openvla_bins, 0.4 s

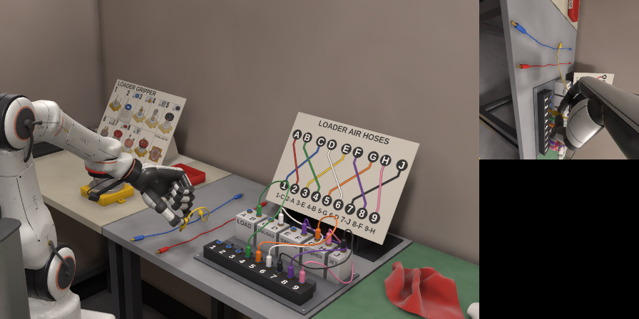R -138 170 1609, 65 75 -11, 36 -17 92, 0, tips 24 54 154, 26 81 156, 9 65 89, -14 61 79, -31 59 72. Base. Camera 890, 2 -93 -36

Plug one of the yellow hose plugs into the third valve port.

195 140 136 129 175 93 0 128 128 128 128 128 128 128 128 128 128 128 128 128 128 128 128 128 128
